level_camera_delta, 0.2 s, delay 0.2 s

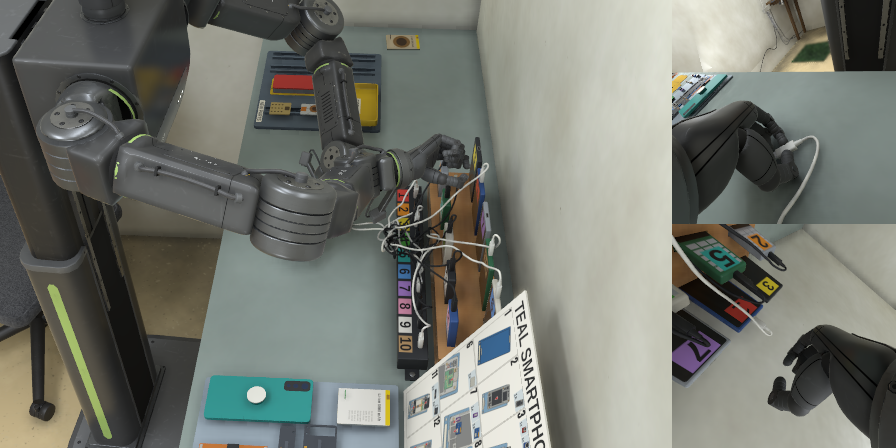R 226 875 992, 96 14 -23, 23 0 97, 9, tips 14 24 90, 15 55 91, 5 36 63, -8 34 56, -18 33 50. L -76 1112 1046, -17 98 12, 58 0 81, 2, tips 15 -28 90, 16 -47 92, 6 -37 55, -8 -34 50, -18 -34 45. Base. Camera 1109, 0 71 71, 100 0 0

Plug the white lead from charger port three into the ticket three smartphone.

R500500500500500500499t500500501i500500500m500500500r500500499l501500499 L499497498499506499499t501494497i501506497m500499498r500499498l500499498 B500500500
